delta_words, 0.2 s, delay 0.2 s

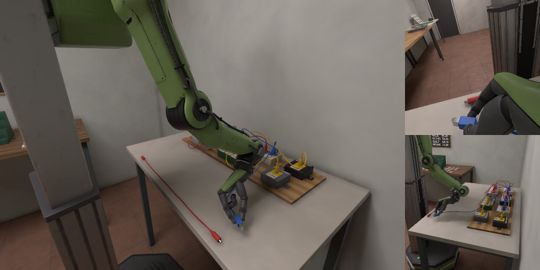R 91 418 426, 19 73 -66, -98 8 -19, 2, tips 15 37 123, 16 61 126, 7 46 63, -10 38 59. Base. Camera 1258, -1 36 93, 100 2 0

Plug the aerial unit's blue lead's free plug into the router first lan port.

R right 93 up 65 away 3 tipaway 1 cw 4 tipright 22 close 2t505532484i505470486m500499501r500500500 B500500500
